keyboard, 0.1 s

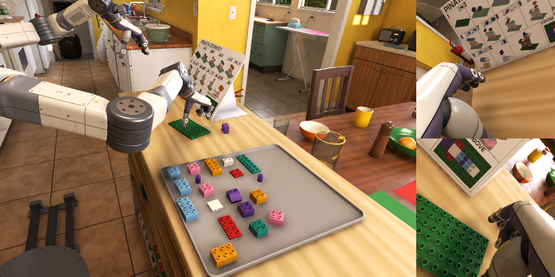R -23 440 899, 0 100 1, 77 -1 64, 71, tips 15 -12 123, 16 105 124, 6 43 75, -10 40 66, -21 39 60. L -291 247 1106, 0 100 0, -69 0 -72, 96, tips 15 12 123, 21 -106 124, 4 -106 125, -13 -107 122, -28 -104 102. Camera 495, 2 50 87, 100 -4 0

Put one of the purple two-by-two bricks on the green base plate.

R> d4 r5 w1 q1 x22 thumb 0 5 0 index 0 -5 0
